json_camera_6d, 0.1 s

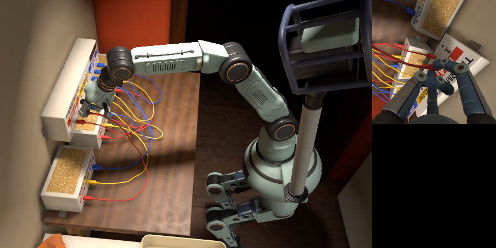R -328 -40 1178, -56 52 64, -83 -43 -37, 17, tips 0 28 102, 11 -1 142, -11 0 142. Base. Camera 1129, 7 -66 -74
{"arm": {"position": [-0.328, -0.040, 1.178], "rotation": [-0.082, 0.736, -0.672, -0.825, -0.428, -0.368], "gripper": 0.017, "thumb": [0.000, 0.028, 0.102], "index": [0.011, -0.001, 0.142], "middle": [-0.011, 0.000, 0.142]}, "base": [0.000, 0.000, 0.000]}

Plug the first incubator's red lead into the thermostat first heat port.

{"arm": {"position": [-0.330, -0.036, 1.180], "rotation": [-0.082, 0.737, -0.671, -0.821, -0.432, -0.374], "gripper": 0.018, "thumb": [0.000, 0.028, 0.103], "index": [-0.011, -0.002, 0.129], "middle": [0.011, -0.002, 0.129]}, "base": [0.000, 0.000, 0.000]}
